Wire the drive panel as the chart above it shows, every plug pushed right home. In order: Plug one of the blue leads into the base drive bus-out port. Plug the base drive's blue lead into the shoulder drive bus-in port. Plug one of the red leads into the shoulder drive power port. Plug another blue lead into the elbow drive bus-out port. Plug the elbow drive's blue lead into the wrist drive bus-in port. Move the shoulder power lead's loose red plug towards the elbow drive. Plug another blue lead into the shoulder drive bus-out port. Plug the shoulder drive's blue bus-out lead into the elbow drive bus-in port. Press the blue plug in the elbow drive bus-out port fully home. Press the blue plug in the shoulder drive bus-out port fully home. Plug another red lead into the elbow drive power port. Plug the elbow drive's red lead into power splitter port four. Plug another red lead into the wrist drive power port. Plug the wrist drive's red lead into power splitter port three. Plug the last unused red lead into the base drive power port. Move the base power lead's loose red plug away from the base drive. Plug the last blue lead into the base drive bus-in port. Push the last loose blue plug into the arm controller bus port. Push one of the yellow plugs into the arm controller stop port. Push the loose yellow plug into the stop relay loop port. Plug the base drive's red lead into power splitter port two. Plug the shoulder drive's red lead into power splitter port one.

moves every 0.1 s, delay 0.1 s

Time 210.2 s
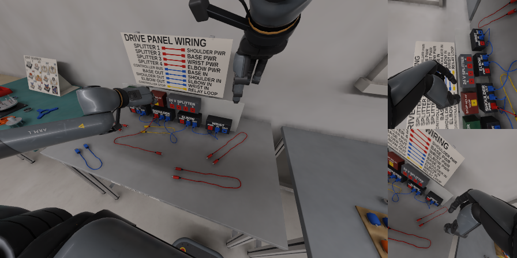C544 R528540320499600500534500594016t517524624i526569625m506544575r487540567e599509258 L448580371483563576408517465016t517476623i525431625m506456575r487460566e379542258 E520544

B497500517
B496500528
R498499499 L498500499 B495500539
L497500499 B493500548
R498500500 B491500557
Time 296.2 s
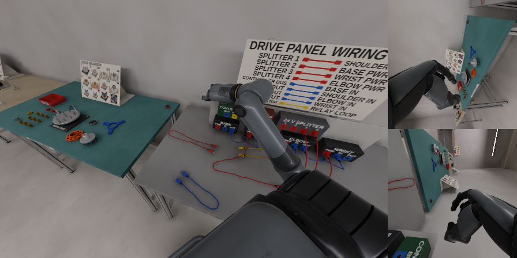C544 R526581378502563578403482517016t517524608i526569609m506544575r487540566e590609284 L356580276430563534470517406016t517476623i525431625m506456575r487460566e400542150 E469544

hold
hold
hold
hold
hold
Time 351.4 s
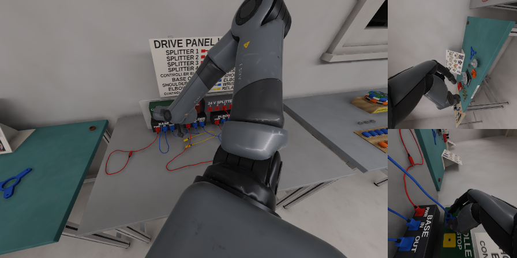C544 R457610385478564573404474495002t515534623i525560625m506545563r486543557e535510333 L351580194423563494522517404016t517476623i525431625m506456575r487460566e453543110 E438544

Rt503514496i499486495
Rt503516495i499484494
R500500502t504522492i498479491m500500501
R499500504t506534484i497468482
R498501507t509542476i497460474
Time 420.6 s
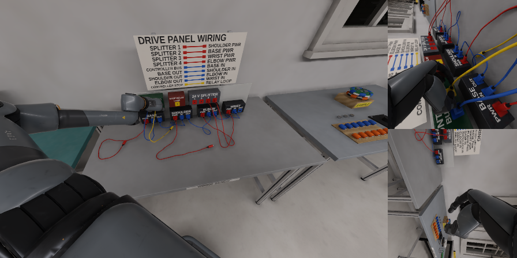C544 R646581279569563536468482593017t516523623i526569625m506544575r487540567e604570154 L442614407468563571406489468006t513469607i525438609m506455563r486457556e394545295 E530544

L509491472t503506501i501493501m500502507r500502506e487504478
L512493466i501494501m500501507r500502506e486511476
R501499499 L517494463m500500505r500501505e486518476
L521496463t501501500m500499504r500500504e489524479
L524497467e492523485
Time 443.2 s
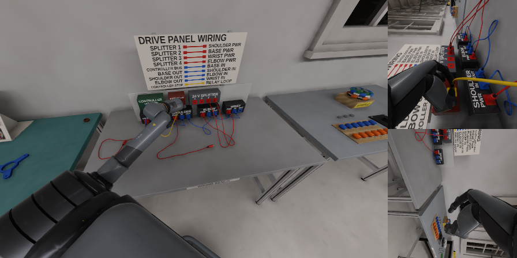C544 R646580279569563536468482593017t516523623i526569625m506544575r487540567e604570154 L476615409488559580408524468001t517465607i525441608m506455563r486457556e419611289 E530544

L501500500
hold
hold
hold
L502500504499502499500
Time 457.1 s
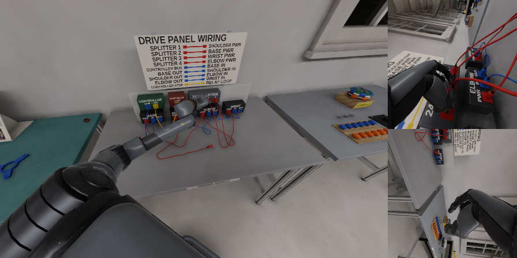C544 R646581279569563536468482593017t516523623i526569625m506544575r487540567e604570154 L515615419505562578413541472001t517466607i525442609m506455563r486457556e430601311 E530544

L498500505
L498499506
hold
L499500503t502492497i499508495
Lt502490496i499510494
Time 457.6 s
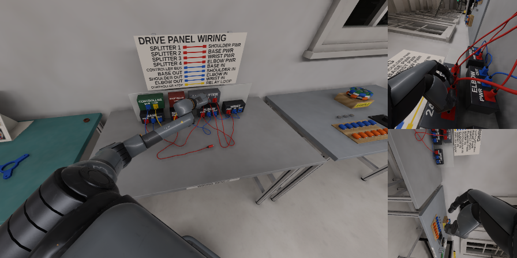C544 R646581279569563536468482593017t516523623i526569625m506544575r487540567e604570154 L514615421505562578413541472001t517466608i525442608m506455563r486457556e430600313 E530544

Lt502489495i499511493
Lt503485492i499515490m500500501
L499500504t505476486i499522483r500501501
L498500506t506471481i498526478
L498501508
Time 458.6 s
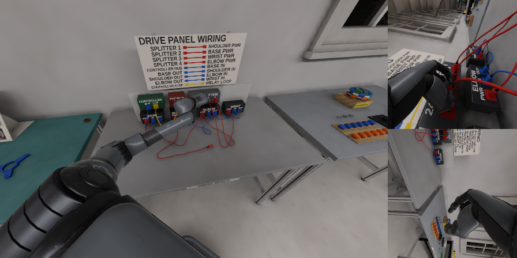C544 R646581279569563536468482593017t516523623i526569625m506544575r487540567e604570155 L514615423505562578413541473000t515466608i525442608m506455563r486457556e431599314 E530544

hold
hold
L499502503t506476485i499521485
L500502499t502491496i500508496
L500502498t500501500i500499500
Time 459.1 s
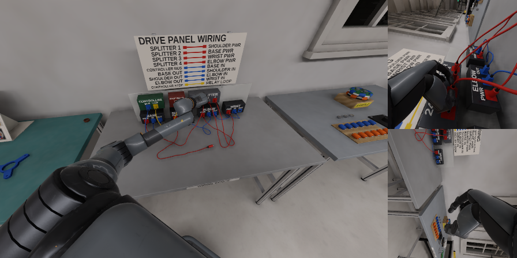C544 R646581279569563536468482593017t516523623i526569625m506544575r487540567e604570155 L514615423505562578413541473000t515466608i525443608m506455563r486457556e431599314 E530544

L500502497t500502500
L501500495t500503500i500498500
L502498492t500503500i500498499
L502492489t500504500i500496500
L503487484499502500500t501502500i500498500m500501503r500501502
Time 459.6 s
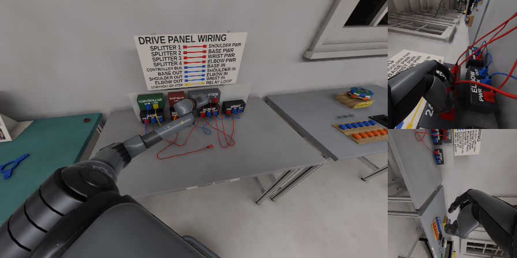C544 R646581279569563536468482593017t516523623i526569625m506544575r487540567e604570154 L515615420505563578413541472005t515469608i525440608m506455563r486457556e430600312 E530544

L505490473496510501500t502506500i501494501m500501507r500501505
L507497464493518503500t502506500i501494501m500502507r500501505
L507503464491521504500m500500506r500501505
L507506470491521504500m500499505r500501505
L506507474491521504500r500501504
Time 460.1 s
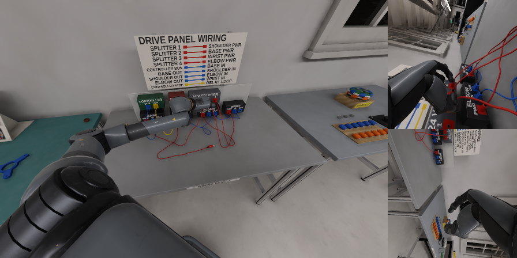C544 R646580279569563536468482593017t516523623i526569625m506544575r487540567e605570154 L519612404520570568407535491015t517476608i526432609m506457572r487459563e418585315 E530544

L505506479492517504500r500501503
L503504486494511503500m500500501
L500503492496507502500
L500503494498505501500
L504504494498505501500e514467507
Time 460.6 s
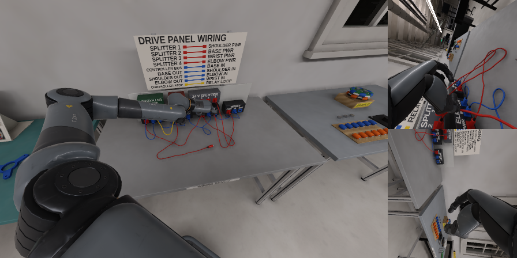C544 R646581279569563536468482593017t516523623i526569625m506544575r487540567e604570154 L520615396531577555405530510016t517476608i526432609m506456575r487460566e417554322 E530544

L502505493497505502500e519464508
L498502495498505502500e517466505
L498502494498505502500
L499503493498506503500
L500504494497506503500
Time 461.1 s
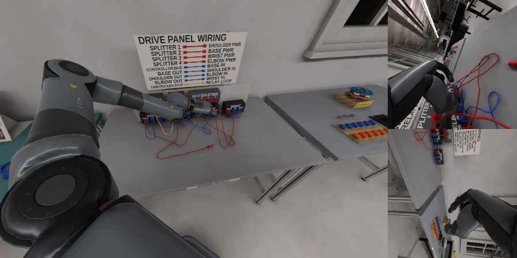C544 R646580279569563536468482593017t516523623i526569625m506544575r487540567e604569154 L521616393534580550406528518016t517476608i526432609m506456575r487460566e424538325 E530544

L501504494497506502500
L502504494498506502500
L504507489497512504500e514495505
L507514478494523508500e526497510
L508522470492531512500e535502513
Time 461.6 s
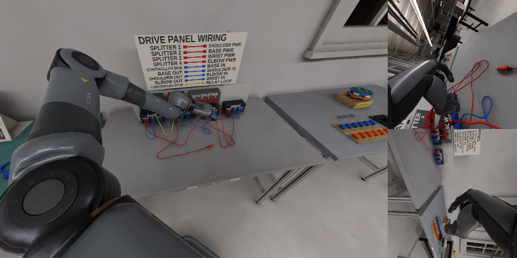C544 R646580279569563536468482593017t516523623i526569625m506544575r487540567e604569154 L522619388536584540409524533016t517476608i526432609m506456575r487460566e431533327 E530544

L510525467493533514500e537510514
L510528466494532514500e536517513
L510528466496530514500e533521511
L509527470497524511500e526521507
L507525479499514506500e515522505
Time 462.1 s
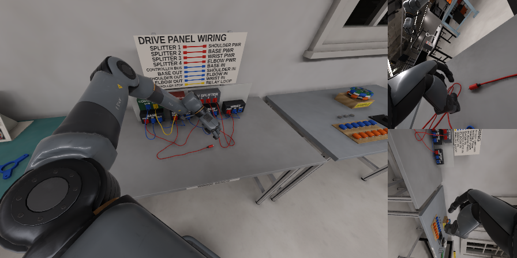C544 R646581279569563536468482593017t516523623i526569625m506544575r487540567e604569154 L527633369528595512437509577016t517476608i526432609m506456575r487460566e448539333 E530544

L504519488499506503500e506515502
L501509495500502501500e502507501
hold
hold
hold
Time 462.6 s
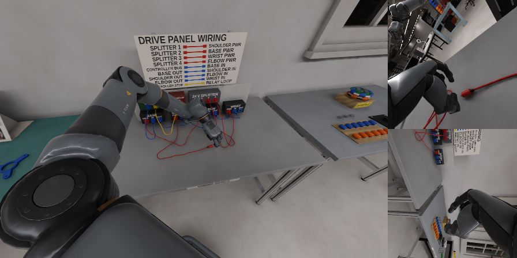C544 R646580279569563536468482593017t516523623i526569625m506544575r487540567e604569154 L528639365524597509443507582016t517476608i526432609m506456575r487460566e453545335 E530544

hold
L495509501498499499500t500497500i500502500
L491518501496499499500t501495499i500505498m500500499e494521501
L491523501496499499500t500498500i500502500m500500501
L493523501498499499500t501496498i500504498m500500499r500500499
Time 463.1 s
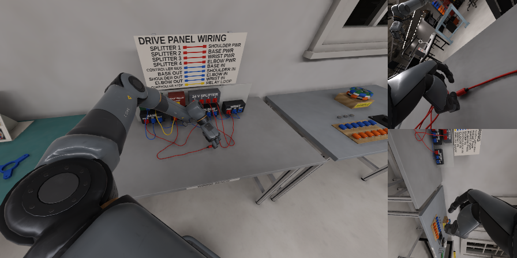C544 R646581279569563536468482593017t516523623i526569625m506544575r487540567e604570154 L526645365525597506443510581011t517473607i526435608m506456574r487460566e452550335 E530544

L496520500499500499500t500501500i500499500m500500501r500500501
L499514500t500501500r500500501
L500507500i500498501
L500504499
Lt500502502
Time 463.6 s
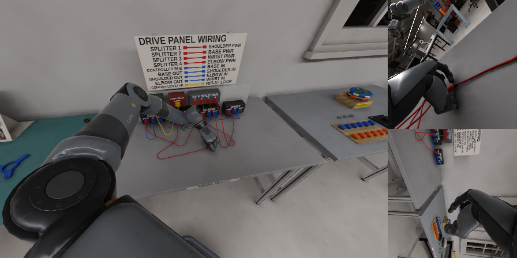C544 R646581279569563536468482593017t516523623i526569625m506544575r487540567e604570155 L525652366526596505443512581010t517472606i526435609m506456575r487460567e452557335 E530544

hold
Lt500500502i500502500
Lt500500501m500500499r500500499
Lt500497500i500504498m500500497r500500497
Lt501496500i500505498
Lt500498500i500502499m500500497r500500497
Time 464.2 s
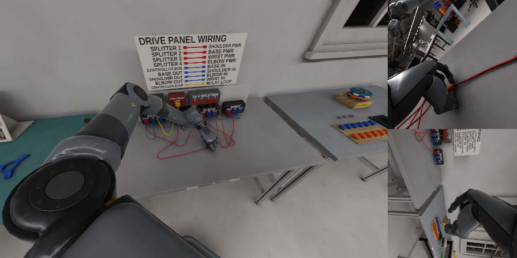C544 R646581279569563536468482593017t516523623i526569625m506544575r487540567e604570154 L525652366526596505442512581008t517471606i525437608m506456574r487460566e452557335 E530544

Lt501497501i500502500m500500497r500500497
Li500502500m500500497r500500497
L500502499t501498501m500500497r500500497
Lt501497500i500503499m500500497r500500497
Li500503499m500500497
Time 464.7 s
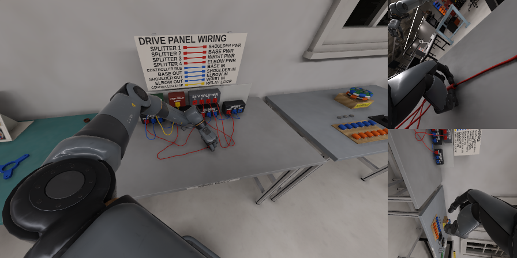C544 R646581279569563536468482593017t516523623i526569625m506544575r487540567e604570154 L525652366526596505443512581003t518467606i525441607m506456569r487460561e452557335 E530544

Lt500497500m500500497r500499497
Lt500497500i500503499m500500497
hold
Lt501497500i500504499m500499498r500499499
L501500499t501496500
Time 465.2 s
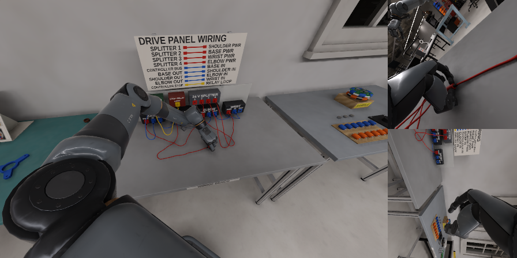C544 R646581279569563536468482593017t516523623i526569625m506544575r487540567e604570154 L525652366526596504443512581001t517466606i525441607m506456565r487459557e452557335 E530544

L500497498500498500500i500505499r500499499
L497490495500492500500t501495499
L494483490500485500500t501497499i500504498
L490485482500476500500t501499500i500502499m500500501r500500501
L487493477500468500500m500501502r500501502
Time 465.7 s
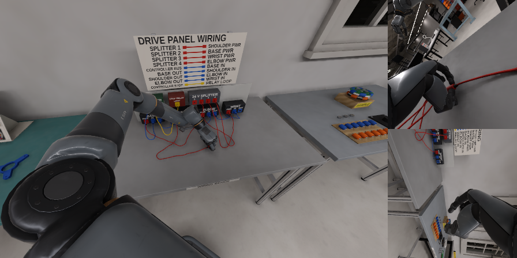C544 R646581279569563536468482593017t516523623i526569625m506544575r487540567e604569154 L523648363525596507433512574001t517466607i525442609m506455563r486457556e445552334 E530544

L487501477500465499500t501498499m500501503r500501503
L490506482500465499500i500503498
L496511497500466500500t501496498m500499500r500499500
L502514512500468500500i500504498m500499498r500499499
L504512519500479500500t501495498r500499498
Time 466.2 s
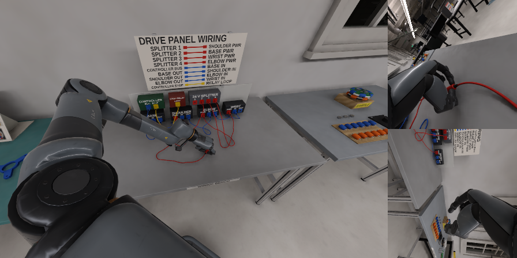C544 R646581279569563536468482593017t516523623i526569625m506544575r487540567e604570154 L518649355517596521403512521001t517466607i525442608m506456566r487458559e423551326 E530544

L504507518500491500500i500505497
L503502512i500504498m500500499
L501502504t501497499
Lt501496499
Li500505498
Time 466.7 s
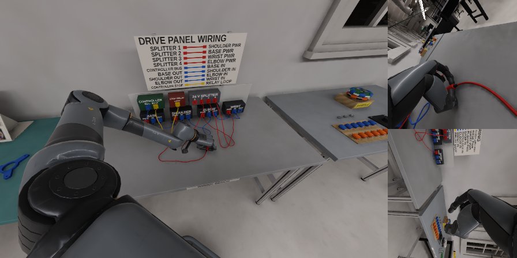C544 R646581279569563536468482593017t516523623i526569625m506544575r487540567e604570154 L519652362512596523401512502001t517466606i525442608m506455564r486457557e422558325 E530544

L500502500502500500500t501495499
L500503500509500498500
L500504500516501497500
L499504499520501496500e477545475
L499504500524500496500t502496499
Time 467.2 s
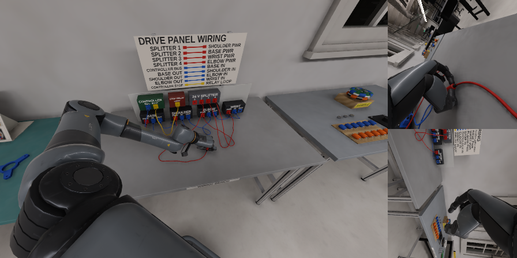C544 R646581279569563536468482593017t516523623i526569625m506544575r487540567e604570154 L520652362514593535401514504000t517465606i525442608m506455564r486457557e417566321 E530544

L499504500526500495500t501497499i500503498
L498504501528500495500t501499500i500501500
L497504501527500495500t500501500i500499500
L495504502518500498500t500501500i500499500
Lt501500500m500501511r500503510
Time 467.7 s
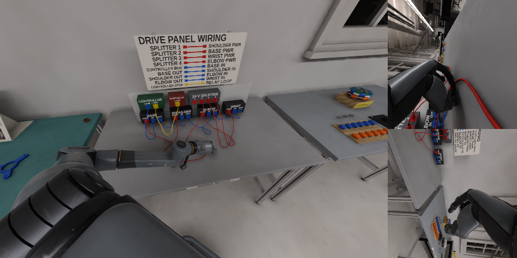C544 R646580279569563536468482593017t516523623i526569625m506544575r487540567e604569154 L521651362523566571403519513002t516466607i525441608m506455564r486457557e409595299 E530544

Lt502497500i500503500m500501510r500502509
Lt502494499i500505499m500500504r500501503
Lm500500497r500500497
Lt501495498r500500497
Lm500500497r500500497
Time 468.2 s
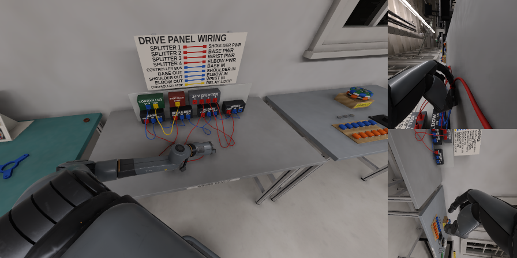C544 R646580279569563536468482593017t516523623i526569625m506544575r487540567e604569154 L520651362523562575403519514001t517466607i525441608m506456571r487460563e409599295 E530544

L499504501500500500500m500500497r500500497
hold
Lm500500497r500499498
Lt501495498i500507497
L500501500t502490496i499511495m500499499r500499499
